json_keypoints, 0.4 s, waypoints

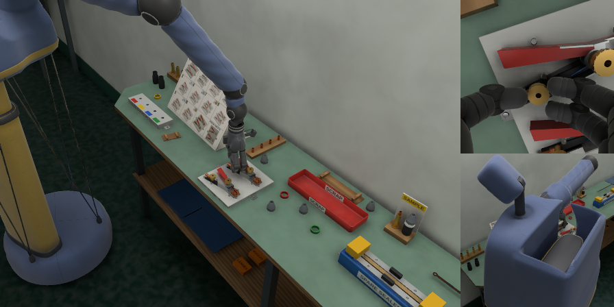R 281 -937 35, 1 0 -100, -65 -76 0, 20, tips 0 -22 158, 15 20 160, -15 20 160. Base. Camera -876 -1595 1163, 67 40 -63, 52 -85 2
{"arm": {"points": [280.3, -937.4, 155.0, 293.8, -922.4, 35.1, 268.1, -952.3, 34.9], "thumb": [0.0, -21.9, 158.3], "index": [15.2, 19.8, 159.8], "middle": [-15.2, 20.3, 160.1]}, "base": [0.0, 0.0, 0.000]}

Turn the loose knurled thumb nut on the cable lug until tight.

{"arm": {"points": [280.7, -937.7, 155.9, 286.3, -922.4, 36.0, 276.2, -951.6, 35.8], "thumb": [0.0, -19.5, 157.9], "index": [15.2, 13.8, 159.8], "middle": [-15.2, 14.1, 160.1]}}
